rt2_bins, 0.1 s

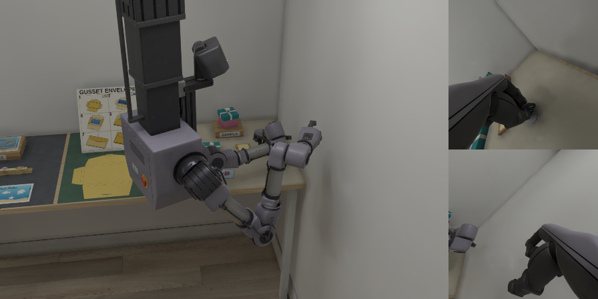R 527 -150 1134, 58 35 -73, 53 52 67, 63, tips 15 5 124, 22 42 64, 5 125 121, -11 38 58, -27 36 55. L 636 294 829, -9 21 -97, -37 -92 -16, 0, tips 15 -42 124, 21 -56 125, 5 -50 125, -11 -40 60, -27 -38 55. Base. Camera -586 -1413 2187, 43 72 -55, 86 -51 0

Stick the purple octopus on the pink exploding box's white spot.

0 128 128 128 128 128 128 87 128 128 128 128 128 128 128 128 128 128 128 128 128 128 128 128 127 138 128 128 123 255 128 128 128 128 128 128 128 128 128 128 127 127 128 127 127 128 128 128
